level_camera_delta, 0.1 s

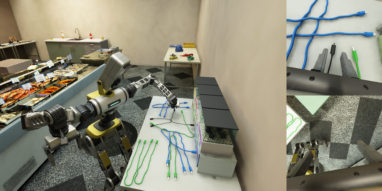R -343 548 527, 0 100 0, -66 0 -75, 110. L 296 847 1417, 22 74 63, 95 0 -32, 32. Base. Camera 911, -1 45 89, 100 2 0

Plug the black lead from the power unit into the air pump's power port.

R500500500 L500501500500500500497 B500500500
